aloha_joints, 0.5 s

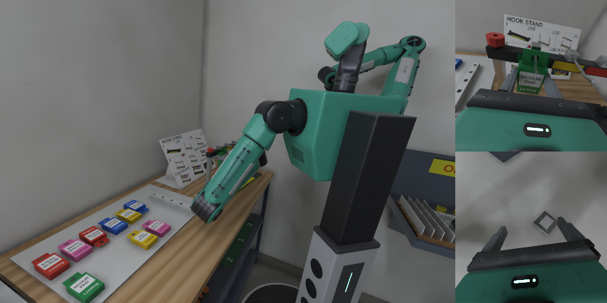R joints 155 34 -121 138 -69 114 -94, 362 -285 551, 25 -78 -58, 25 63 -74, 110. L joints -5 34 -38 138 126 99 72, 430 317 222, 73 64 -24, 66 -75 0, 54. Torso joints 794. Base. Camera -608 605 608, 91 -27 -31, -25 -96 9
[-0.081, 0.596, -0.664, 2.402, 2.199, 1.727, 1.256, 0.50, 2.711, 0.586, -2.106, 2.405, -1.205, 1.991, -1.640, 1.00, 0.794, 0.000, 0.000, 0.000]

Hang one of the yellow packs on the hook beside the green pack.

[-0.106, 0.563, -0.663, 2.414, 2.159, 1.719, 1.232, 0.63, 2.713, 0.587, -2.106, 2.405, -1.205, 1.991, -1.640, 1.00, 0.794, 0.000, 0.000, 0.000]
